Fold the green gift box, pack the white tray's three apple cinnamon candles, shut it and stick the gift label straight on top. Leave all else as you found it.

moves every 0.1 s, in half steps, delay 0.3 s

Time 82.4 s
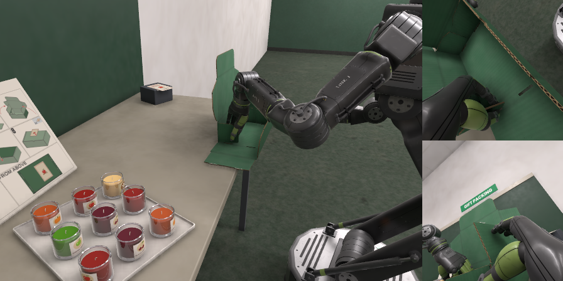C525 R559594552433498426449428548096t515488623i521597626m504607625r487607621l472604602e667598547 L520611502464591479477469408020t515458623i521443627m501402624r487393621l472395602e559568424

R490498493517492486500i500498501
R490498493520492483500i500501499
R490498493522492484500i500502499e515494548
R488498490522492484500t498501500i500503499e514490558
R488500490520494481500e512488558
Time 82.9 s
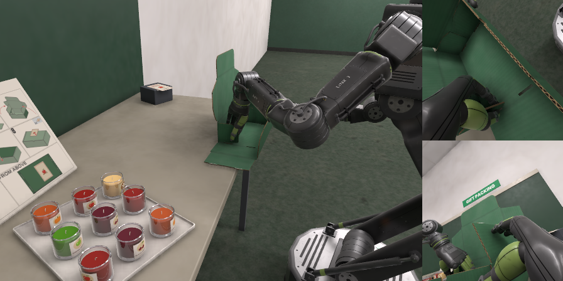C525 R558594551436509424443428540096t515489623i521596627m504607625r487607621l472604602e669597552 L520611502464591479477469408020t515458623i521443627m501402624r487393621l472395602e559568424

R488500490520496481500
R488502490520496481500t499502499i500499500
R486502490520496481500t500503500i500498500
R488504490520498481500
R490504493520500481500t499503501i499498501
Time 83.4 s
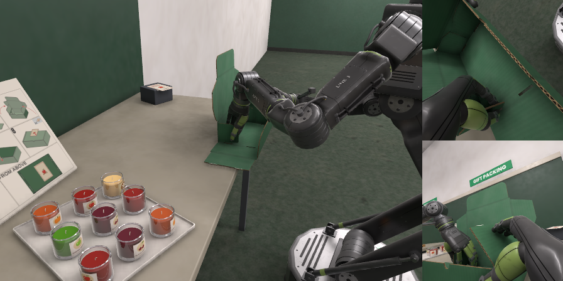C525 R556595548443533425430432523096t514489623i521599626m504607625r487607621l472604602e671594567 L520611502464591479477469408020t515458623i521443627m501402624r487393621l472395602e559568424

R490504493520500481500t498503501i499497501
R490504493521500479500t500502500
R490506493520500481500t500502500
R490506493520502481500
R490506493520502481500
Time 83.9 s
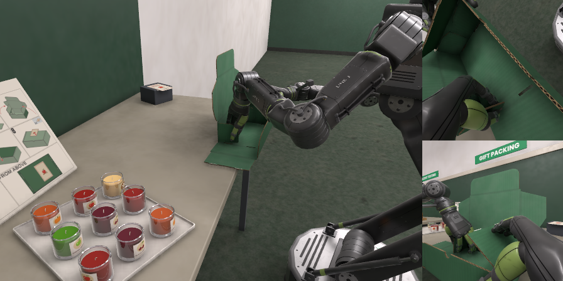C525 R554596546452556433419442510096t514491623i521596626m504607625r487607621l472604602e670586584 L520611502464591479477469408020t515458623i521443627m501402624r487393621l472395602e559568424

R490506493522502482500
R490506493522502482500t500501500r500499500
R489506495521500479500i500505499
R490502497525496474500i501509498r499499501
R491494502533490466500i501510498r499499501
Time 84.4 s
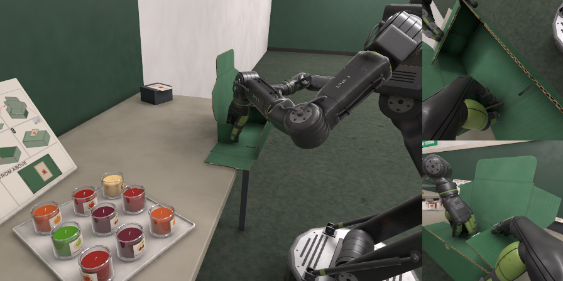C525 R553597545461575446411455502095t515491623i520595627m504607625r488608621l472604602e665583588 L520611502464591479477469408020t515458623i521443627m501402624r487393621l472395602e559568424

R491488503539486460500
R489486503542484458500
R489486501541484460500
R492488500534488464500r499499500
R494492500525492474500
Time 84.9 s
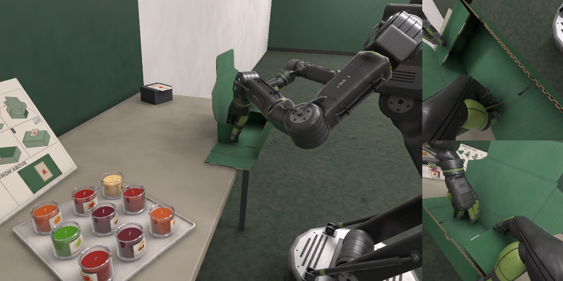C525 R552597545487594469403482487096t516491622i521606624m504607625r488607622l472604602e647575591 L520611502464591479477469408020t515458623i521443627m501402624r487393621l472395602e559568424

R496498501512494487500t500498501r500501500
Rt500496501
Rm499499501
hold
R498502501502494499500t500505501i500495501m500494500r500495500l500497502
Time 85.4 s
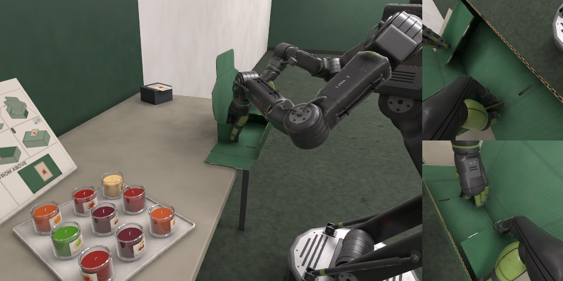C525 R552594546509599491403507477096t515490623i521606624m504607625r487607622l472604602e634568591 L520611502464591479477469408020t515458623i521443627m501402624r487393621l472395602e559568424

R496500507513476500500t500506501m500494500
R492500512521462498500t500508501i500493501r500496500l500497502
R490500514523456499500i500494500m500494501r500496500l500496502
R488500511525454501500i500495500m500494500r500496500l500496502
R490500512524452505500i500496500m500495500r500496500l500496502
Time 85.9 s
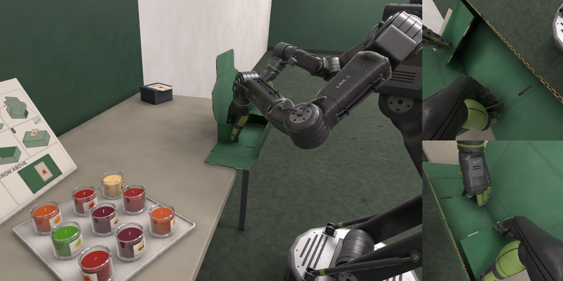C525 R551594547510600498406509467095t515492624i521601625m504603625r487603622l472601604e632565591 L520611502464591479477469408020t515458623i521443627m501402624r487393621l472395602e559568424

R493502510518454510500i500495500m499495500r500496500l500495502
R495506511511454518500t500499499i500495500m500494500r500496500
R497508511508454523500t500500499i500495500m500495500r500496500l500496501
R496510513503456526500t500504500i500495500m500495500r500496500l500492501
R495512511496458528500i500494500m500495500r500496500l500492501
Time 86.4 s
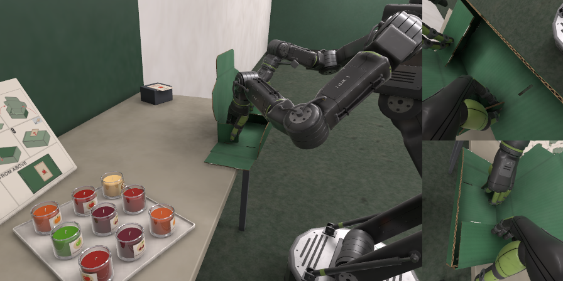C525 R549594551500598521427514433082t515498625i521593625m504596625r487596622l472593608e629560593 L520611502464591479477469408020t515458623i521443627m501402624r487393621l472395602e559568424

R495516511487460529500t500504500i500494500m500495500r500496500l500493501
R497520511479462529500t500504499i500494500m500495500r500496500l500494500
R495522511475466528500i500494500m500495500r500496500l500495500
R493522508480474523500t500505500m500495500r500495500l500496500
R496522507495488511500t500507500i501494500m500495500r500495500l500495500
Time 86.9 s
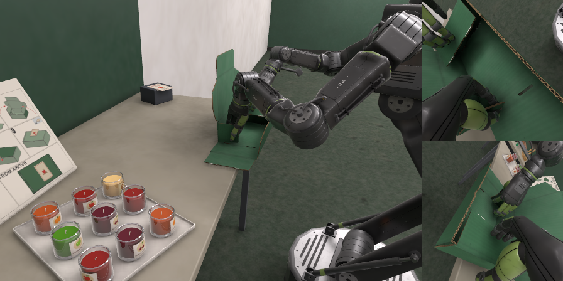C525 R546597553467594511457496410071t515502625i520587625m504588625r487590622l472583609e639564598 L520611502464591479477469408020t515458623i521443627m501402624r487393621l472395602e559568424

R496524505506500500500t500507500m500495500r500495500l500495500
R499530504512506495500t500506500m500495500r500495500l500495500
R498532506514506494500t500505500i500500501m500495500r500495500l500495500
R500530506514506494500t500505500i500502500m500495500r500495500l500495500
R499528504512508495500t500505500m500501500r500495500l500495500
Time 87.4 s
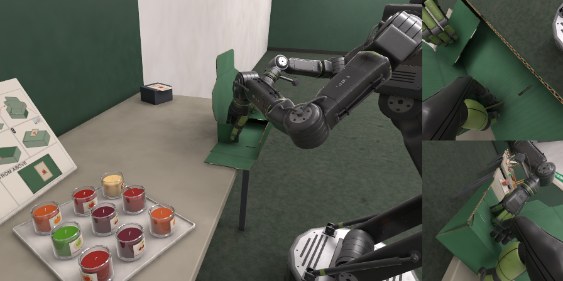C525 R545602554455589499472485405056t515511624i521583625m504580625r487583622l472574609e642568596 L520611502464591479477469408020t515458623i521443627m501402624r487393621l472395602e559568424

R499524504512508495500t500504500m500501500r500495500l500495500
R499518502512504495500t500504500r500495500l500495500
R499512502507502498500t500504500m500500501r500495500l500495500e495494503
Rt499504500m500500501r500500499l500495500
R499506502t499504500m500500499r500501500l501500500
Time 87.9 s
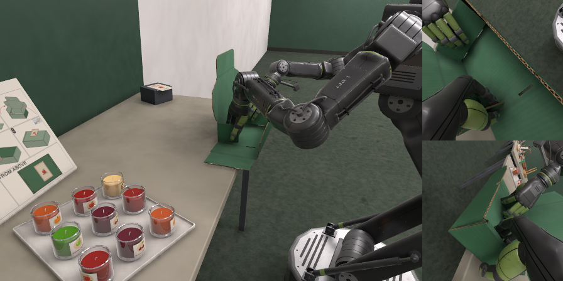C525 R546609556459591512466497406049t515518624i521584625m504580625r487575622l472566609e641568596 L520611502464591479477469408020t515458623i521443627m501402624r487393621l472395602e559568424

Rt500504500m500500499l501500500
hold
Rt500503500
Ri500497500r500502500l501514500
Rt501513497i500491500m500496500
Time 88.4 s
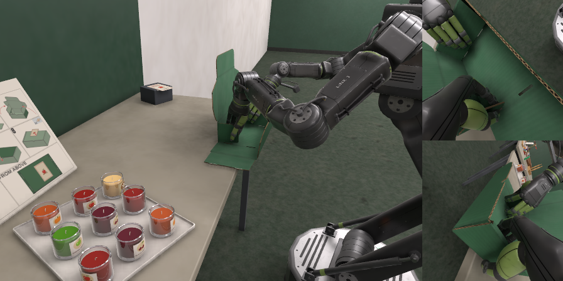C525 R546610556459590514465499406043t515524624i521584625m504580625r487575622l472564610e641567596 L520611502464591479477469408020t515458623i521443627m501402624r487393621l472395602e559568424

Rt502525492i499484499m500492499
R498500501t504531487i499480498m500490498r500497499l500502499
hold
Rt503527488i500483496m500490498r501495499l500499500
Ri500483496r501496500l500498500
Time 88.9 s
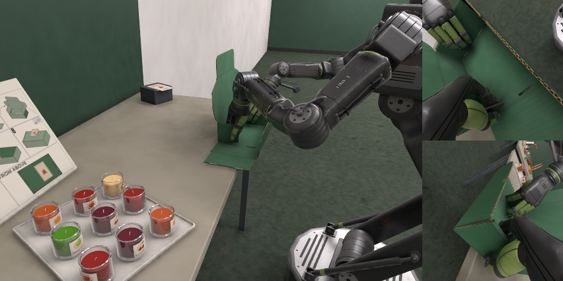C525 R546611557460591514465499406023t516536622i521575625m504574624r487576622l473578609e642567596 L520611502464591479477469408020t515458623i521443627m501403624r487393621l472395602e559568424

Rt503527487r500496500
Rt503528487i500483496m501491498r500497500l500498500
Rr500497500l500498500
Rt503528486m500493498r500497500l500498500
Rr500497500l500498500
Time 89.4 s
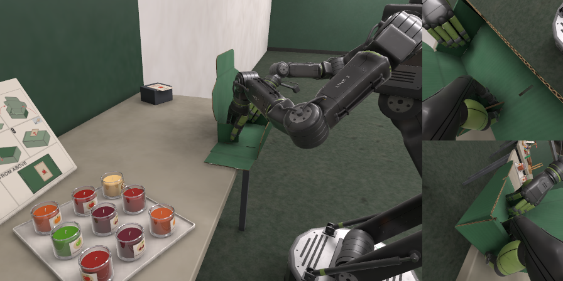C525 R546611557460591514465499406015t516539621i521569624m504569624r488569621l472575609e642567596 L520611503464591478477469408020t515458623i521443627m501403624r487393622l472395602e559568424

Rt503526487r500497499l500498500
Rt503526487i499489497m500494499r500497499l500498500
R493492488l500498500
Ri499490497m501494499r500498500l500498500
R493492488t502525487i499489496m501493498l500498500
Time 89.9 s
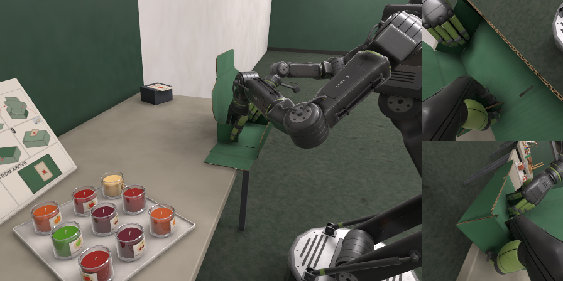C525 R546611558460591515465500407005t516544621i521563624m504564623r488565620l472572609e642567596 L520611502464591478477469408019t515458623i521443627m501405625r487393622l472395602e559568424

Rr500498500l500498500
Rr500498500l500498500
Rr500497500l501498500
Ri500490497r500497499l501498500
Rr500496499l500498500
R493500488
R493510488l500498500
R495516488
R495522488l500498500
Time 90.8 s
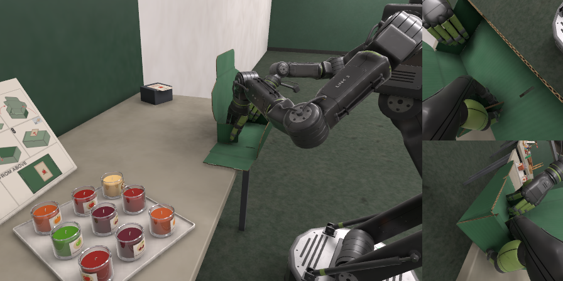C525 R546611558460591515465500406004t516544621i521562624m504563624r488563621l472567609e642567596 L520611502464591478477469408019t515458623i521443627m501405625r487393622l472395602e559568424

R493528488t504526486i500489496l500498500
R493532489
R495532490l501500500
Rl500501500
Rt505527485
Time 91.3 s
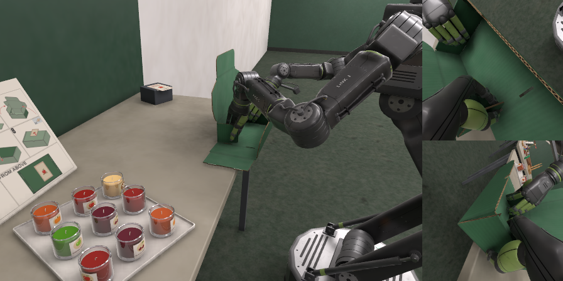C525 R546612557459590514465499406004t515543621i521561623m505562623r487563621l472564609e642568596 L520611502463590478477468408020t515458623i521443627m501404624r487393621l472395602e559568424

hold
R495526490
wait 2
R495526490
R495528488
R495530488
R495532490
hold
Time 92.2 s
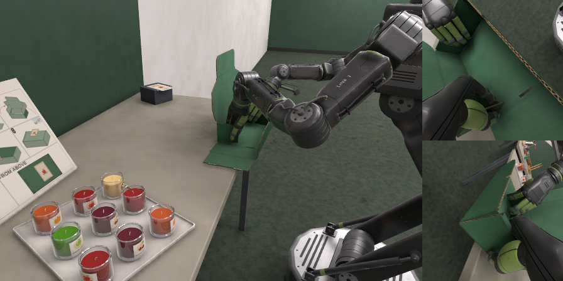C525 R546613557458590514465498406004t514543621i521561623m505562623r487563621l472565609e642568596 L520611502464590478477468408020t515458623i521443627m501404624r487393621l472395602e559568424

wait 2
R495534490
R495538490
R497542491
R497544491
hold
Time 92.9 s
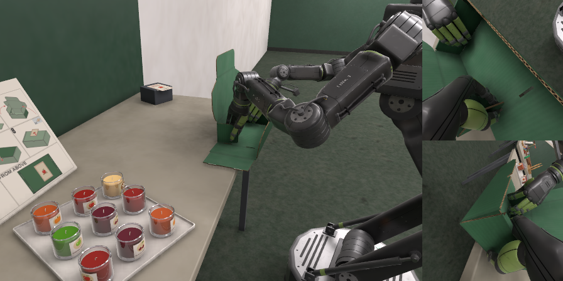C525 R546614557458590514465498407004t513543621i521561623m505562623r487562621l472565609e642569595 L520611502463590478477468408020t515458623i521443627m501404624r487393621l472395602e559568424

hold
hold
R495532494501500496500t503515494i500496499m500498499r500499500
R495520496501500498500t500501500i500500501m500500501r500501500
R495512496t500498500i500502500m500502500r500502500l500502500
R496504499502500501500
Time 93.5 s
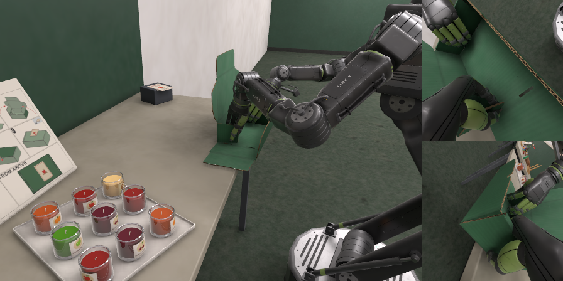C525 R546614557458590513464497407004t513542622i520560622m505561623r488562621l472565609e642569595 L520611502464590478477469408020t515458623i521443627m501404624r487393621l472395602e559568424

R496500501m500501500l500502500
Rm500499500
R496496501501500504500i500502501
R493492502503498509500
R493488504505498512500t500502499
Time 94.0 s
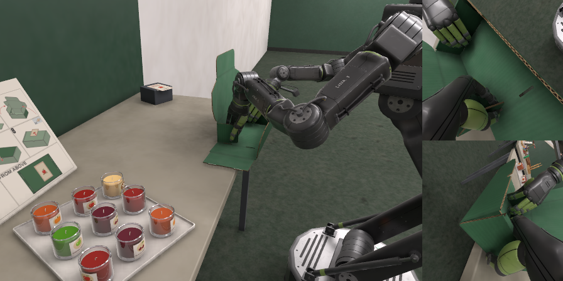C525 R546614557458590514464498407009t513538622i520561622m505562623r487564621l472567609e643569595 L520611502464591478477469408020t515458623i521443627m501404624r487393621l472395602e559568424

R493484502506500514500i500497500m500499500
R493482502506500514500t500502499i500496499
R495484503505500512500i500496499m500498499
R495490503502500507500t499502499i500496499
R498496501i500496499
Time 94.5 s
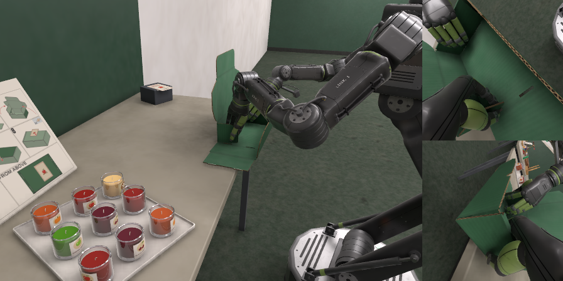C525 R544611558449584518465498406008t513539622i520561623m505562623r487564621l472567609e645569596 L520611502464591478477469408020t515458623i521443627m501404624r487393621l472395602e559568424

Ri500495499
hold
Rt502498502i500504502m500503502r500498501l500496500
R499498504t504510497i500499500m500500501
Rt504513495i500496499m500498500
R499500502500500500500t502508497i500497499m500498499r500498499
R498502499t501509497i500495499m500497499r500496499
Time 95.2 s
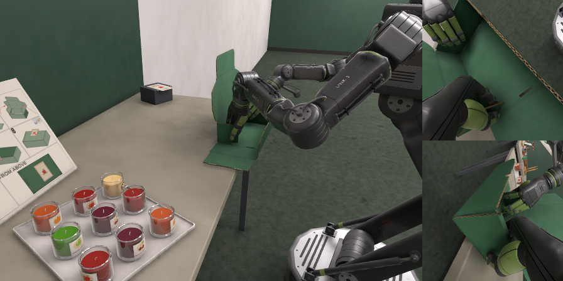C525 R543609558446582518465498406010t514538622i521562624m505563624r487563621l472565609e646569597 L520611502464591478477469408020t515458623i521443627m501404624r487393621l472395602e559568424

Rt502512495i499493498m500496499
R500500500t502516493i499491497m500495498
R500500500500500500500t503519491i499490496m500495498r501495498
Rt503522489i500488496m500494498
Rt504523487i500487495m500494497r501494498
Rt504526487i500485495m500491497r500495498l500498500
R498508499
R500518500l500498500
R500526500l501498500
R499532502t504527486
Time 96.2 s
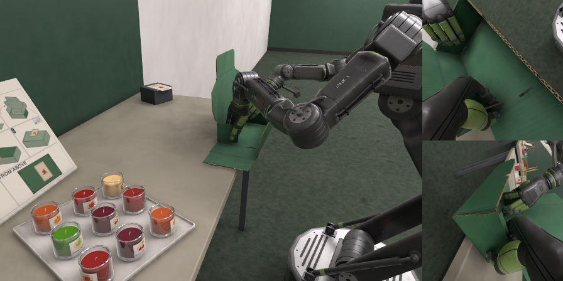C525 R543609558446582518465498406004t515542621i521560624m504561624r487562621l472563609e646569597 L520611502464591478477469408020t515458623i521443627m501404624r487393621l472395602e559568424

R499538502t505527485r501496499l501497499
R499544502
R499544502
R499540502
hold
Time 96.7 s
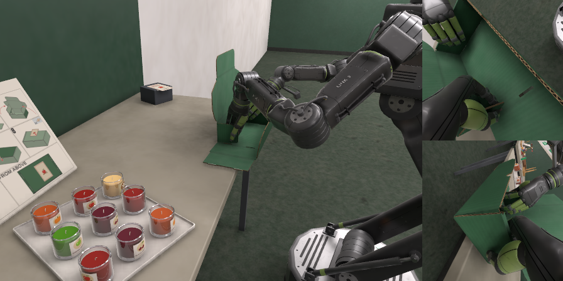C525 R543610558444581518465497406003t513542621i521560624m504561624r487561621l472562609e646570596 L520611502464591478477469408020t515458623i521443627m501404624r487393621l472395602e559568424

hold
R498526501501500496500t504514495i499493498m500496499r500498500l501499500 Lt500492497i500506498m501495501
R496516501t501500500i500499500m500499500r500499500l500499500 Lt501500500i500501500m500501500
R496510499501500498500t500498500i500502500m500502500r500502500l500502500 Lt500502500i500498500m500498500
R494502498t500497500i501504500m500504500r500505500l500503500 L500522492t500504500i500496500m501494501
R497496497500502492500t501487501i500512500m500510500r500510500l501511500 L499508489486502498500t499518501i500484499m501486502
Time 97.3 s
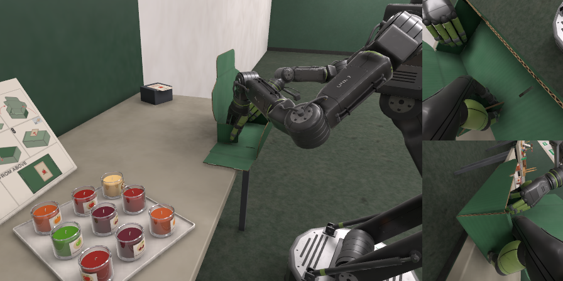C525 R543611558443580518466497406004t511541621i521560624m504561624r488561621l472562609e647571596 L520611502464591478477469408020t515458623i521442627m501404624r487393621l472395602e559568424

R496496493503504484500t502471502i500524501m500519501r500519500l499516501 L500494487483502501500t499535501i499468498m502484503
R497496491503504482500t503475502i500517501m500517501l499517500 L498486491483504501500t500541501i499464499m503485502
R498496491504504480500t502485502r500511500l501512499 L500476494485504502500t501533499i500471498m504486500
R502496492504504480500r500504500l501507499 L509456497487502502500t501519497i500483498m505489499
R502496492504504480500t501499500 L520434498489500503500t500508498i501490497m503499500
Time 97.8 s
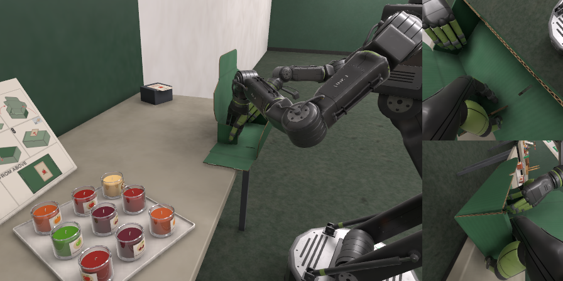C525 R543612557449583520465500406032t512526623i521574625m504572624r488573622l472572610e644570595 L520610501464590475476465410050t515478625i521425627m500400624r487393621l472395602e558567425

R502496492502502480500 L528420496i500497499m500505500
R500494492501502482500i500501500 L535418496500500500500m499506501
R500496492503504482500 L545436491519500491500m499504500
R500498492504504480500l501500500 L554458487540500485500
R500498492504504480500 L558476482552498480500
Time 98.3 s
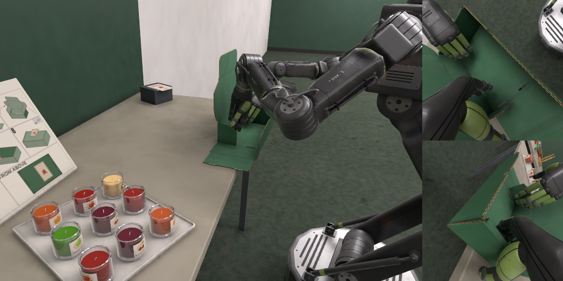C525 R543611555467591524463510408057t515511624i521582625m504582625r488583621l472585609e634566593 L524595500462586467475456414096t515512623i521396625m505391625r487393621l472395602e553562427

R500496492504504480500 L559484478554498479500e566500399
R500496494503504482500 L555486477554500479500e576494400
R500498494503502482500 L553488478552500480500e578480400
R499498496503502482500 L549490477549498482500e579474413
R500498494501504484500 L545492476547498483500e591508440
